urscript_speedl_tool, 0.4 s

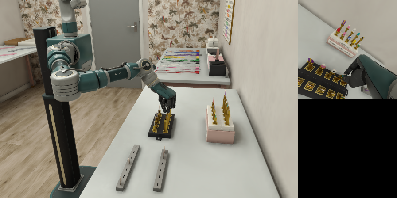R 74 469 989, 2 100 2, 96 -1 -28, 0, tips 15 37 125, 17 51 125, 7 43 71, -10 41 63, -21 39 57. Base. Camera 579, -1 39 92, 100 2 0

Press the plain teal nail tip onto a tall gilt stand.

speedl(in_tool([-0.002, 0.000, 0.012, 0.00, 0.00, 0.00]), a=5)
rq_move(255)
set_thumb([0.000, 0.000, 0.000])
set_index([0.000, 0.000, 0.000])
set_middle([0.000, 0.000, 0.000])
set_ring([0.000, 0.000, 0.000])
set_little([0.000, 0.000, 0.000])
set_base([0.000, 0.000, 0.000])
